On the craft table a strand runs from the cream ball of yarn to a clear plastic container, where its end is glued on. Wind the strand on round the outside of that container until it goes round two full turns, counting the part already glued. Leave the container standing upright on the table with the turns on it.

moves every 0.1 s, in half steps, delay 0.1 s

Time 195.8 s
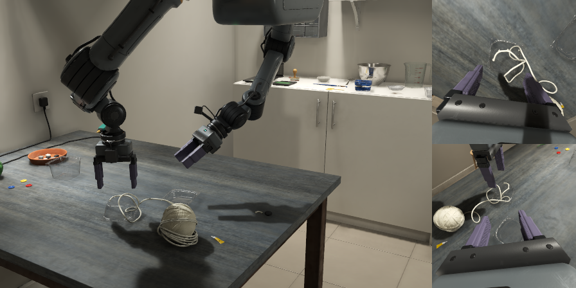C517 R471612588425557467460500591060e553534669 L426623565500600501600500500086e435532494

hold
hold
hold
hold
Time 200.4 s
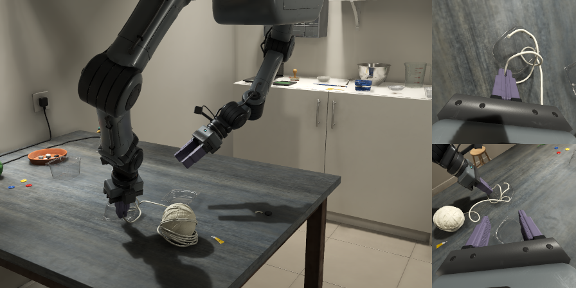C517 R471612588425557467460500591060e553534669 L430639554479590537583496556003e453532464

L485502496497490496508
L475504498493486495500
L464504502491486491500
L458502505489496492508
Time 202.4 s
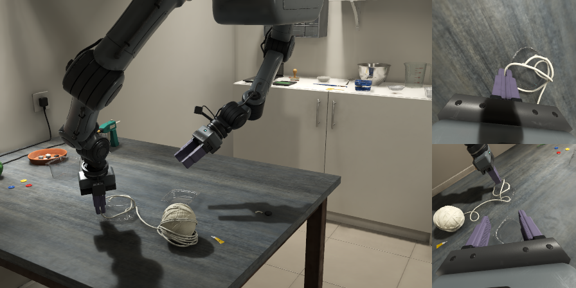C517 R471612588425557467460500591060e553534669 L414639559493596527593496536003e441532479

L499500504496508499500
L497498509491516495500
L496496515489524496500
L496498515488530498500
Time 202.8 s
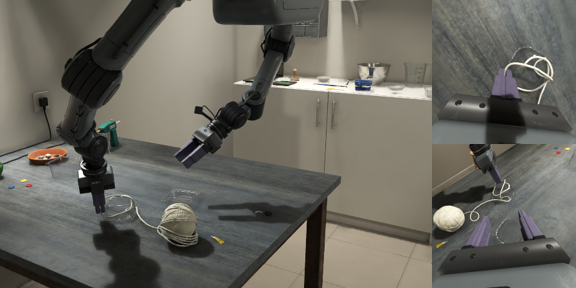C517 R470612588425557467460500591060e553534669 L414638561498597522597496525003e438532484

L498500512488530498500
L500498512488526498500
L502498510490520500500
L501500508492514501500
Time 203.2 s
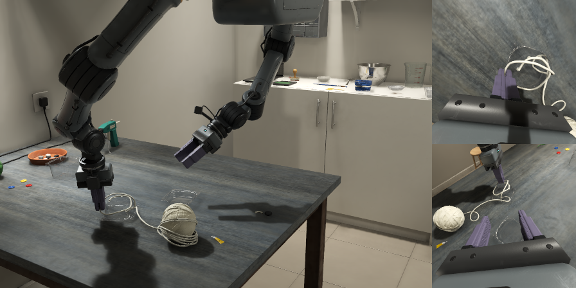C517 R470612588425557467460500591060e553534669 L414638564503599514600496506003e434531493

L503500504496508501500
hold
hold
hold
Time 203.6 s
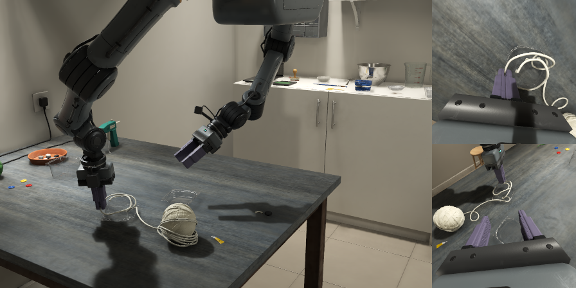C517 R471612588425557467460500591060e553534669 L414638564503599512600497502003e434531495

L498504498495500505500
L497508496491502509500
L498510498485502510500
L496512499482500513500
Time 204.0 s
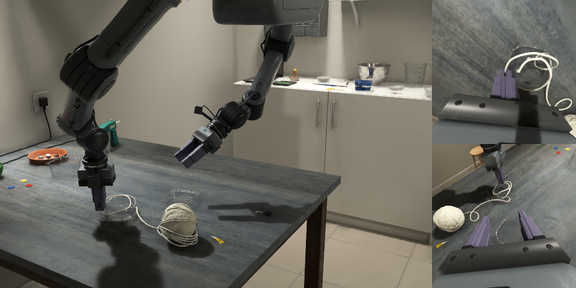C517 R471612588425557467460500591060e553534669 L414640563498600505600502502003e434532498

L494512501482500515500
L498512498484502513500
L497508496489502510500
L498504498493502505500
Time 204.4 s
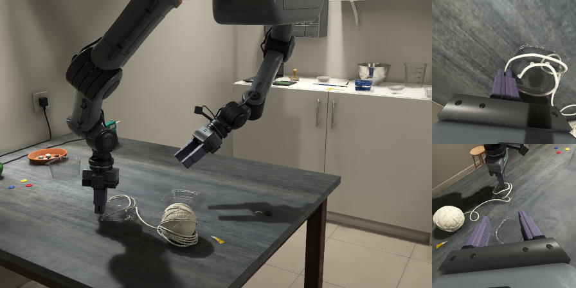C517 R471612588425557467460500591060e553534669 L413642563488599494599512500003e435533504

L498502498496500503500
hold
hold
hold
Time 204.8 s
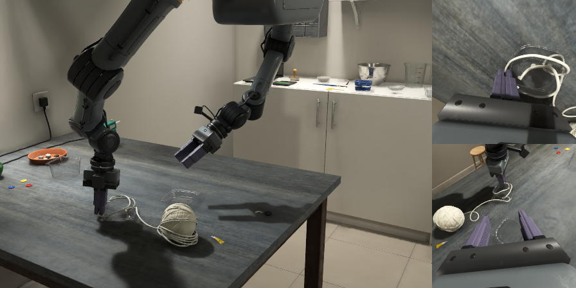C517 R471612588425557467460500591060e553534669 L412642563487599492599513500003e435533505

hold
L500502500494504499500
L498504498486506500500
L496504501486506502500
L498504498490508504500
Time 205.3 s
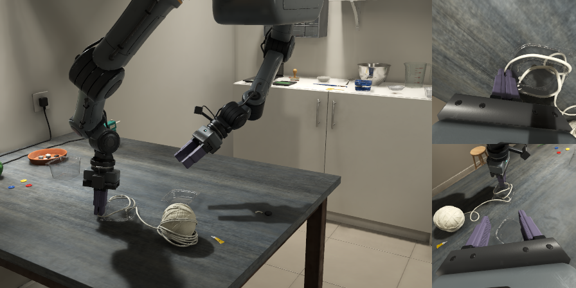C517 R470612588425557467460500591060e553534669 L412643563487598486599513496003e435534510

L499504496492506503500
L500502498496504503500
hold
hold
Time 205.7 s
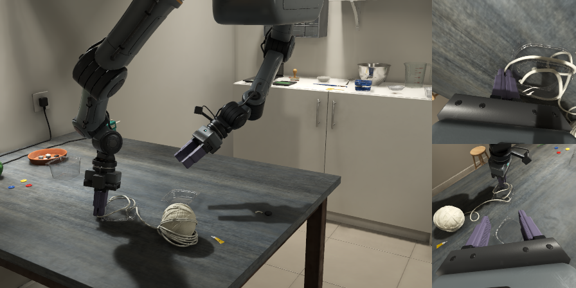C517 R471612588425557467460500591060e553534669 L412644562484597482599514492003e436534512

L500500498
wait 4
L500500500500500500510
L500500500500500500506
hold
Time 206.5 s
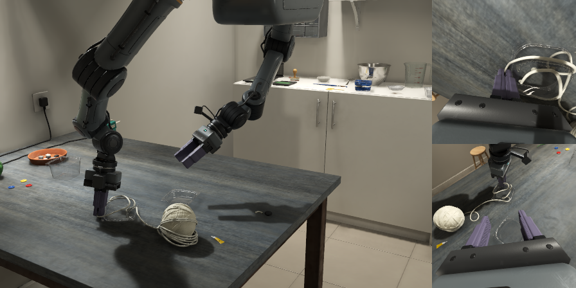C517 R471612588425557467460500591060e553534669 L412644562484597483599514491004e435534512

hold
L500500500501494492500
L502500500503486479500
L502498500508478470500
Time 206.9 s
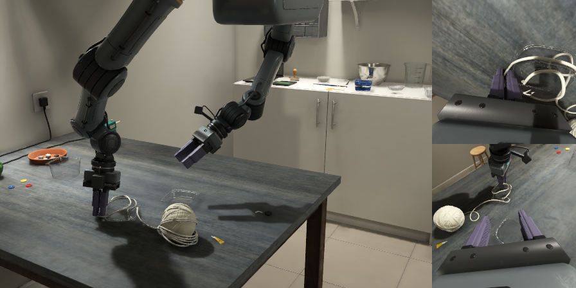C517 R471612588425557467460500591060e553534669 L412644562489598483599510495009e435534512

L506498499511472466500
L506500497511470466500
L506500499511472464500
L504498501509480470500
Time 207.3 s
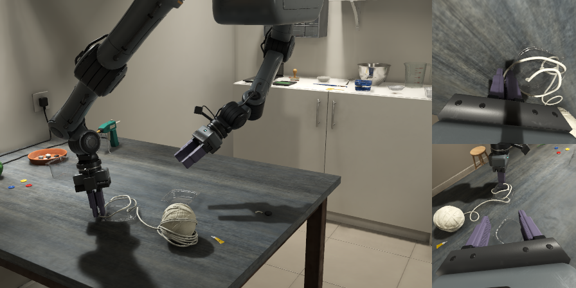C517 R471612588425557467460500591060e553534669 L413644562521597493596480518009e435532520

L502498502507488481500
L494498501504492489500e503488544
L480498501503494495500e502486540
L498500498503496491500e499486535
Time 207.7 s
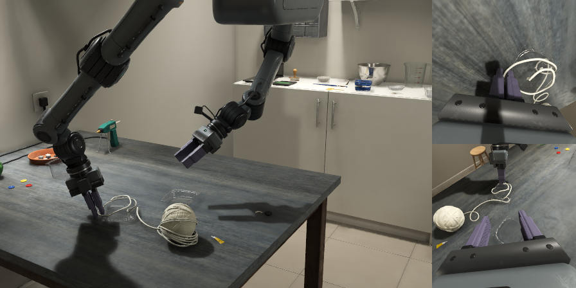C517 R471612588425557467460500591060e553534669 L411643562531595499592470524009e435528530

L517502495500498488500
L516504498
hold
hold
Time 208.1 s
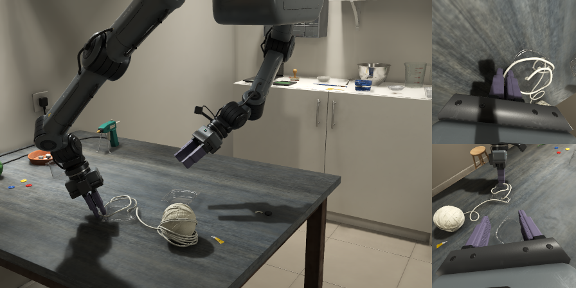C517 R471612588425557467460500591060e553534669 L414643562537593500590465524009e434526534

L498500498
hold
hold
hold
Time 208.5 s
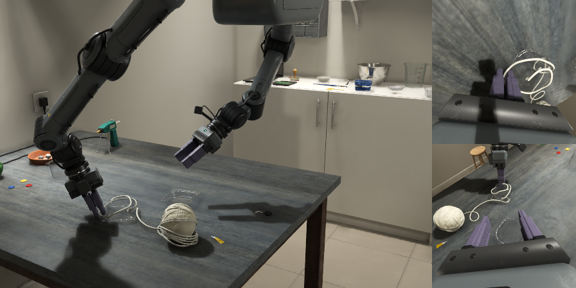C517 R471612588425557467460500591060e553534669 L414643562536593500590465524009e434527534

L498500498
hold
hold
hold
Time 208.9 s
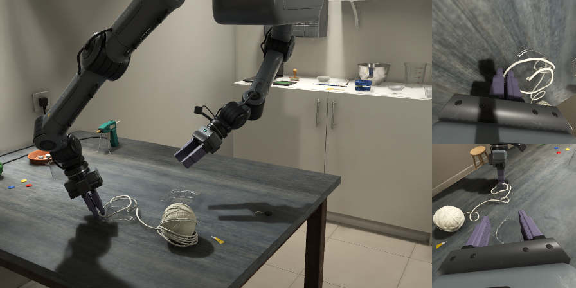C517 R471612588425557467460500591060e553534669 L413643562536593500590465524009e434527534

hold
L502502498502490500500e506522461
L505502495504478499504
L508502485504468499500
